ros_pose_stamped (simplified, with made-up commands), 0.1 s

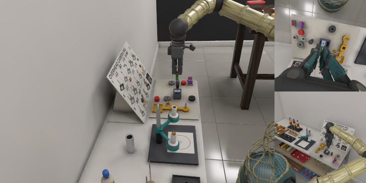R 694 -103 944, 1 -1 -100, 14 99 -1, 8. Camera 706 971 1529, 16 -82 -55, -99 -14 -8
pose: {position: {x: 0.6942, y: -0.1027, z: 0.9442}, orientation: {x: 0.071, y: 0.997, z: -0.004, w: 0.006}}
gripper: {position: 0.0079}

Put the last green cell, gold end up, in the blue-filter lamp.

pose: {position: {x: 0.6946, y: -0.0487, z: 0.9560}, orientation: {x: 0.072, y: 0.997, z: -0.003, w: 0.012}}
gripper: {position: 0.0053}
